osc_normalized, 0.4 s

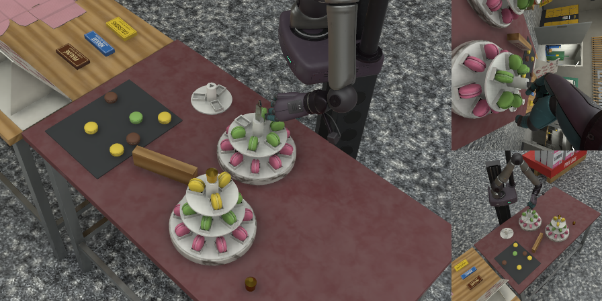R 237 271 167, 4 -70 -71, 100 5 0, 32, tips 15 14 125, 14 79 125, 7 43 71, -10 41 60, -22 40 55. Base. Camera 665 1454 1439, -15 -64 -75, -98 22 1

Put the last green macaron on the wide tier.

[0.172, -0.246, 0.495, -0.023, -0.125, 0.030, 0.35, 0.000, 0.006, 0.000, 0.000, 0.000, 0.000, 0.000, -0.005, 0.009, 0.000, 0.004, 0.024, -0.002, 0.000, 0.029, 0.000, 0.000, 0.000]
